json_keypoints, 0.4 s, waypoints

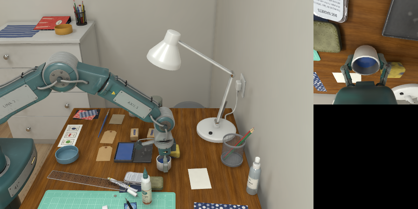R 631 118 18, 0 0 -100, -19 98 0, 53. Base. Camera 677 -728 790, -7 85 -52, 100 6 -3
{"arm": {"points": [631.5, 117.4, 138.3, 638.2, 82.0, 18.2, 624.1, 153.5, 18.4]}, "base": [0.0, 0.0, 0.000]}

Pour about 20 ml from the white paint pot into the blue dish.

{"arm": {"points": [589.4, 122.4, 191.0, 592.5, 89.9, 70.7, 579.5, 155.7, 71.3]}, "base": [-0.1, 0.1, 0.000]}
